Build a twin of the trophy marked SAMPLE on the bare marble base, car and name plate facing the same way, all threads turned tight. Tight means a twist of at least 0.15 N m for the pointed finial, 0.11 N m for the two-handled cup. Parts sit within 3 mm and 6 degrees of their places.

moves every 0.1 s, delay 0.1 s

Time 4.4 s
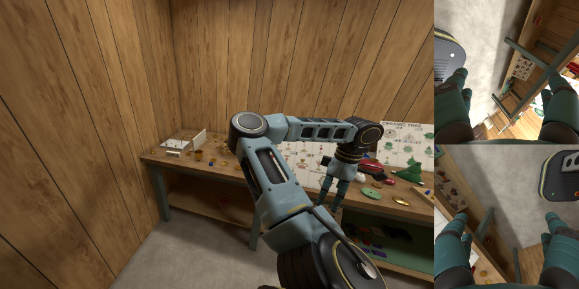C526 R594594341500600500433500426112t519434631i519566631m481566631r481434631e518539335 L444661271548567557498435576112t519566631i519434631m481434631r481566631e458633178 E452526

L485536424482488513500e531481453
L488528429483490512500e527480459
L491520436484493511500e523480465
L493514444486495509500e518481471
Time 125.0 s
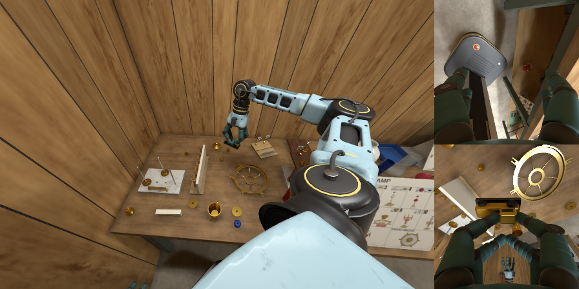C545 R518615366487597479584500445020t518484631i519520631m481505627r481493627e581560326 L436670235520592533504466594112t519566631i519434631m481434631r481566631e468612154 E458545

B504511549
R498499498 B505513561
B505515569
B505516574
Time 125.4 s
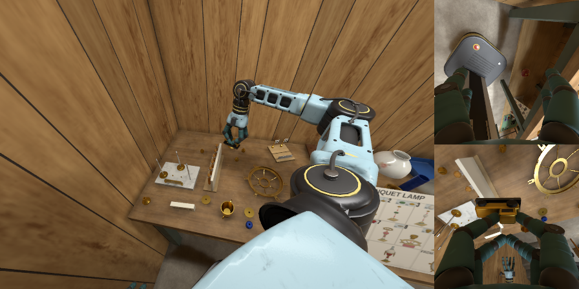C545 R517615366487597479584500445020t518484631i519520631m481505627r481493627e581560326 L436670235520592533504466594112t519566631i519434631m481434631r481566631e468612154 E458545

B506517575
B506516574
B505515568
B504513560
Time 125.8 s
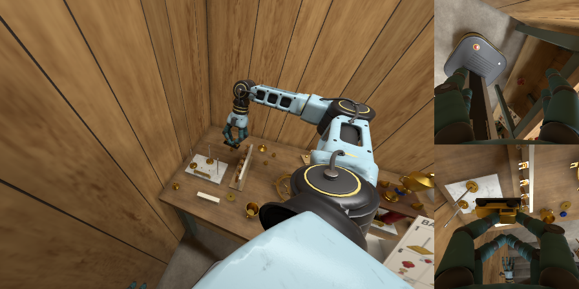C545 R518615366487597479584500445020t518484631i519520631m481505627r481493627e582560326 L436670235521592533504466594112t519566631i519434631m481434631r481566631e468612154 E458545

B504511548
B503507534
B502504519
hold
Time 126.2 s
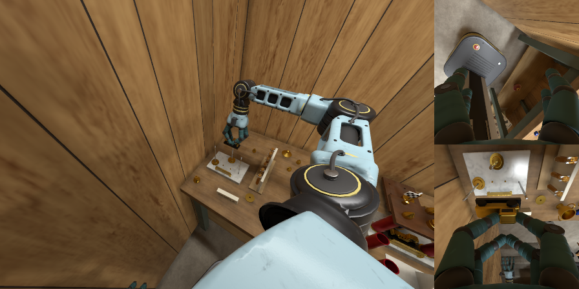C545 R518615366487597480584499445020t518484631i519520631m481505627r481493627e582560326 L436670235521592533504465594112t519566631i519434631m481434631r481566631e469612154 E458545

hold
hold
hold
hold
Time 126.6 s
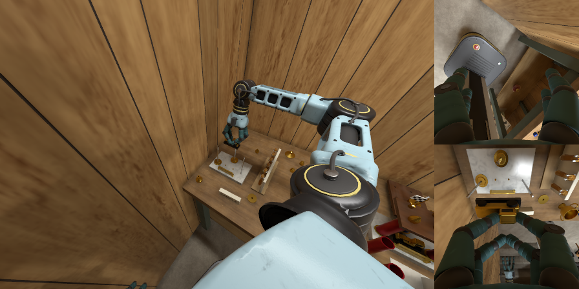C545 R518615366487597479584500445020t518484631i519520631m481505627r481493627e582560326 L436670235520592533504466594112t519566631i519434631m481434631r481566631e468612154 E458545

R499505498
R500514498
R500530499
R500545499
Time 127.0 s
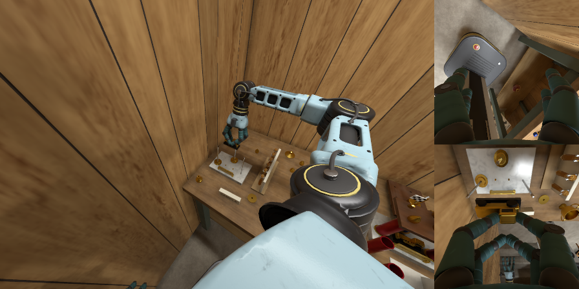C545 R518616366487597479584500445020t518484631i519520631m481505627r481493627e582560326 L436670235521592533504466594112t519566631i519434631m481434631r481566631e468612154 E458545

R500557499
R500564498
R500564498
R500560498
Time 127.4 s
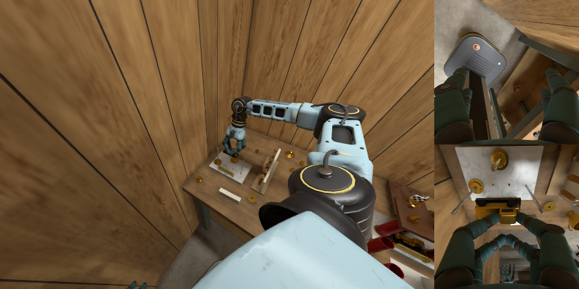C545 R518634366487597479584499445020t518484631i519520631m481505627r481493627e580563327 L436670235520592533504466594112t519566631i519434631m481434631r481566631e468612154 E458545

R500546498
R500532499
R500517499
hold
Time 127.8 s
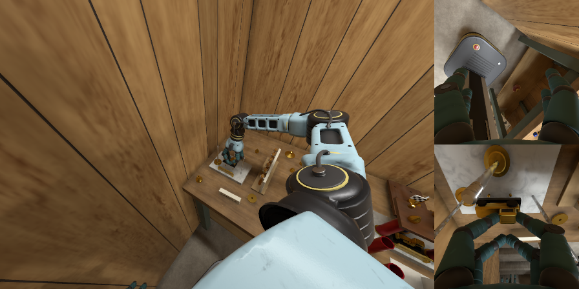C545 R518651366487597479584499446020t518484631i519520631m481505627r481493627e576569329 L436670235520592533504466594112t519566631i519434631m481434631r481566631e468612154 E458545

hold
R500499498501500500500
hold
R500499499
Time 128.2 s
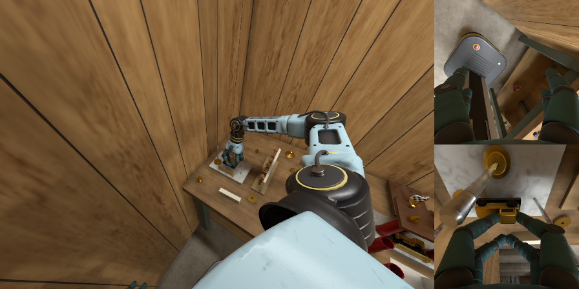C545 R517653366487597479584500445020t518484631i519520631m481505627r481493627e576569329 L436670235521592533504466594112t519566631i519434631m481434631r481566631e468612154 E458545

R500502499501500500500
R500506499502500499500
R500511499504500498500
R500513499504500498500
